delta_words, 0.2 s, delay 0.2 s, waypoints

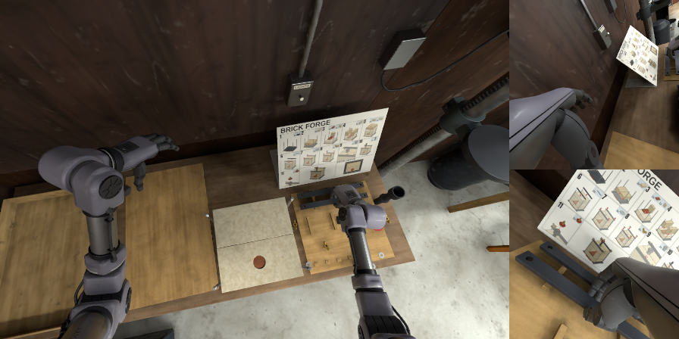R 330 900 218, 0 100 0, -19 0 98, 16, tips 15 29 124, 22 61 125, 5 61 125, -11 40 59, -27 38 54. L -271 573 234, 0 100 0, -50 0 -87, 96, tips 15 25 117, 27 -118 116, 5 -119 117, -17 -119 114, -42 -113 95. Base. Head 0 68. Camera 934, 0 93 37, 100 0 0

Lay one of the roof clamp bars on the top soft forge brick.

R left 19 up 72 near 6 tipaway 0 close 14t503528489i499485495m500487494r500502497l500502497 L down 1 ccw 1t500500500i500499499m500499501r500500500l500498499 B500500500 E499500
